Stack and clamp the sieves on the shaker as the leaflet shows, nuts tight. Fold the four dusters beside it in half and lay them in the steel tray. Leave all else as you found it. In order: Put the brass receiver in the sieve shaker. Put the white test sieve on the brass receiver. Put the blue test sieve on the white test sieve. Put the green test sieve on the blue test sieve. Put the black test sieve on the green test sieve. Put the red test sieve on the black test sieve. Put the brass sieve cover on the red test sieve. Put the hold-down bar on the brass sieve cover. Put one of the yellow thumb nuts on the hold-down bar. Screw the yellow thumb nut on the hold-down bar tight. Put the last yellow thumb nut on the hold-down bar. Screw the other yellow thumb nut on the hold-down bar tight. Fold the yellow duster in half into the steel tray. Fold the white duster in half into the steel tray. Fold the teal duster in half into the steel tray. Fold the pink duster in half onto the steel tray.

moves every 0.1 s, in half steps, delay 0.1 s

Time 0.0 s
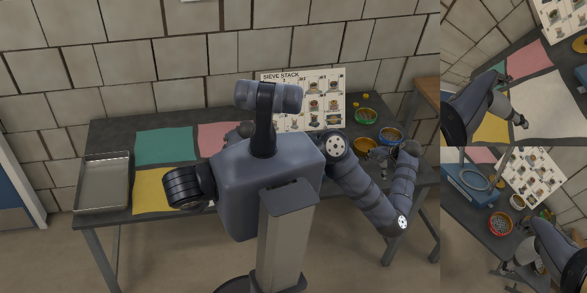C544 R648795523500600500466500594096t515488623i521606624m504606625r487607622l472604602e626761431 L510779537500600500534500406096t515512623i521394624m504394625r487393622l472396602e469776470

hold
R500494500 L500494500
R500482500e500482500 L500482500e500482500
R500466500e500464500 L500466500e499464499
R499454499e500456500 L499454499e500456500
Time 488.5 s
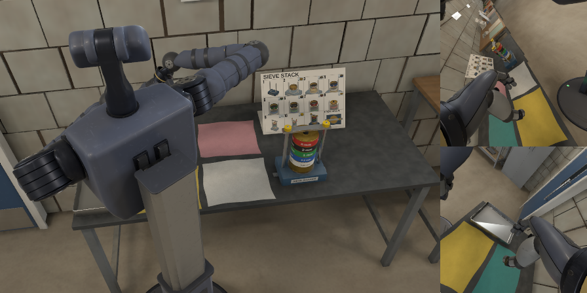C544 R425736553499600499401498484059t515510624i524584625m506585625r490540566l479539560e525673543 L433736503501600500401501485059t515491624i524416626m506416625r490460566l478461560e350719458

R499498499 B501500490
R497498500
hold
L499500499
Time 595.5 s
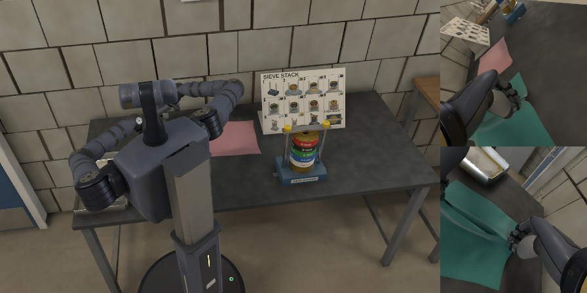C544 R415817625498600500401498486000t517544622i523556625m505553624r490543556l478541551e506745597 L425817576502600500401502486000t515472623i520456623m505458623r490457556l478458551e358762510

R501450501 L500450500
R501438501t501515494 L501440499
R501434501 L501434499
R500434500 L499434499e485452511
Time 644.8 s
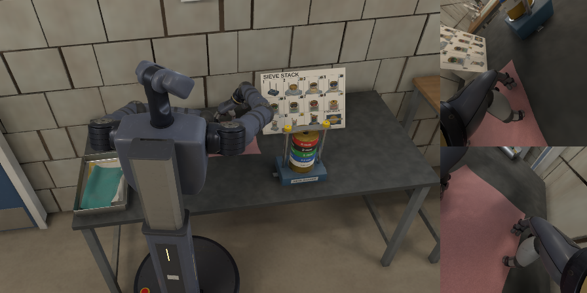C544 R495826637499600500400499491057t515510624i523581625m506583625r490540566l478539560e536758570 L501826587502600500401502490057t515491624i524419625m506419625r490459566l478461559e398763584

Rt500505500i500495500m500495500 Lt500494500i500505500m500505500
Ri500495500m500495500 Li500505500m500505500
Ri500495500m500495500 Lt500499500i500505500m500505500
Rt500505500i500495500m500495500 Li500505500m500505500
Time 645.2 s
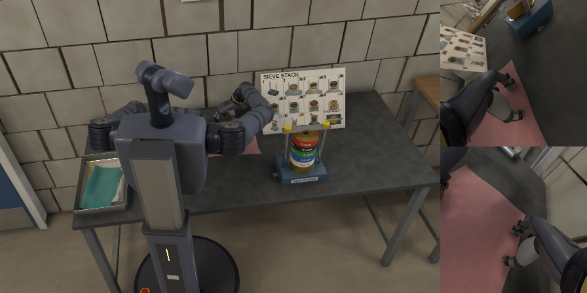C544 R495826637499600500400499491052t515511624i523575625m506580626r490540566l478539560e536758570 L501826587502600500401502490052t515491624i524424625m506425625r490459566l478461559e398763584

Rt500505500i500495500m500495500 Li500505500m500505500
Rt500505500i500495500m500494500 L500504500i500505500m500505500
Rt500501500i500495500 Li500505500m500505500
Ri500495500m500494500 Li500506500m500505500
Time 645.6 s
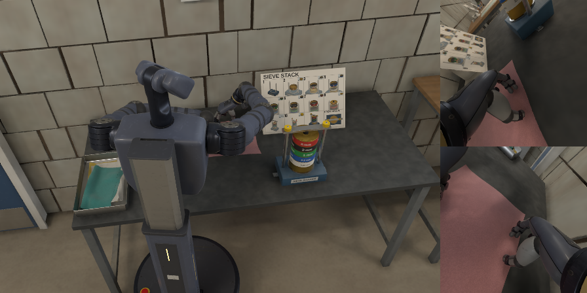C544 R495826637499600500400499491046t515512625i523569625m507577626r490540566l478539560e536758570 L502826587502600500401502490048t515492624i524427626m506431625r490459566l478461559e398763584

Ri500495500m500494499 Li500506500m500505500
Ri500495500m500498499 Li500507499m500505500
Ri500495500 Li500508499m500505500
Ri500495500 Li500503499m500505500
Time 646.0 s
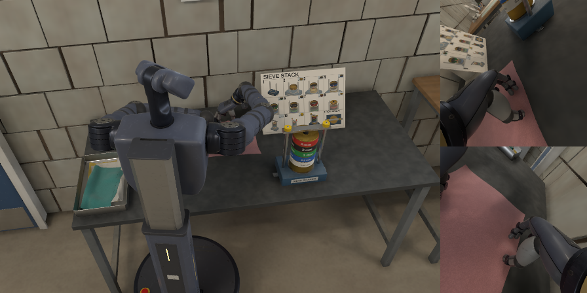C544 R495826637499600500400499491041t515512624i523563625m507574625r490540566l478539560e536758570 L502826587502600500401502490042t515492624i524432626m506437625r490459566l478461559e398763584

Ri500495500 Lm500505500
Ri500495500 Lm500505500
Ri500495500 Lm500505500
Ri500494500 Lm500505500
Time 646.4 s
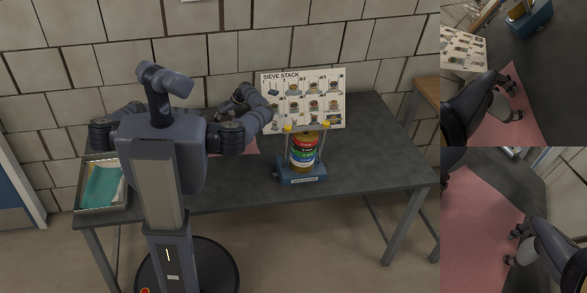C544 R495826637499600500400499491040t516512624i524559626m507575625r490540566l478539560e536758570 L501826587502600500401502490038t515491624i524433625m506442626r490459566l478461559e398763584

Ri500493499 Lm500506499
Rt500507500i499496499m500499500 Lt500495500m500502499
Rt500516498i498492497m500494499r500500498l501500498 Lt501486500i499504500m500504498r500500499
Rt501525496i498489496m499490498r500500497 Lt501478498i499508498m499506496r500500497l501499498
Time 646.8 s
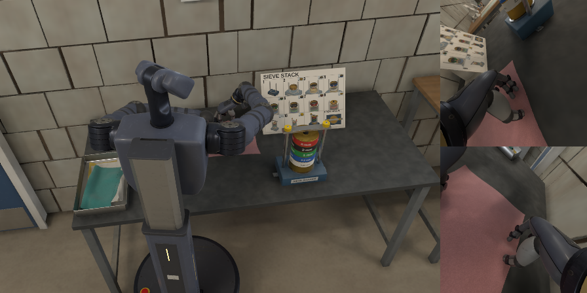C544 R495826637499600500400499491034t515514624i523555625m507573625r490540566l478539560e536758570 L501826587502600500401502490035t515490624i524433625m506446625r490459566l478461559e398763584

Rt502527494i498489495m499489497l501500497 Lt502471495i498512497m499510495
Rt502521495i498491497m499490498r500500497l501500497 Lt502473495i499511497m499510496r500500497l501499497
Rt501512497i498493498m500493498r500500497 Lt502482495i499508498m500508498r500500497l501500498
Rt501511497i498492498m500495499r500500497l501500498 Lt501490498i500506499m500507499l501500498
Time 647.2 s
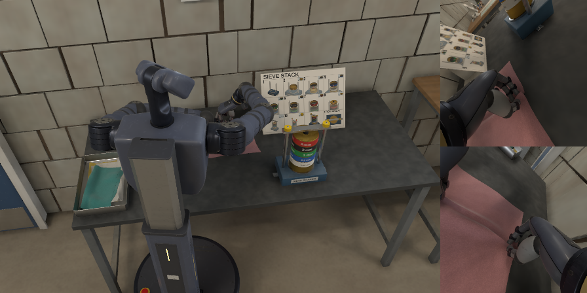C544 R495827637499600500400499491005t516534622i522547623m506560622r490540562l479539556e536758570 L501827587502600500401502490001t516466621i522445622m506454621r490459562l479460556e398763584

Rt501513496i498490497m500495499r500500497l500500498 Lt501490497i500506499m499508498r500500497l500500498
Rt501515496i498489496m500495500l500500498 Lt501488496i499506499m498509497l500500498
Rt502516495m500496500r500500497l500500498 Lt501485496i499507499r500499497l500500498
Rt502517495m500496500l500501498 Lt501484495i499507498r500499497l500499498
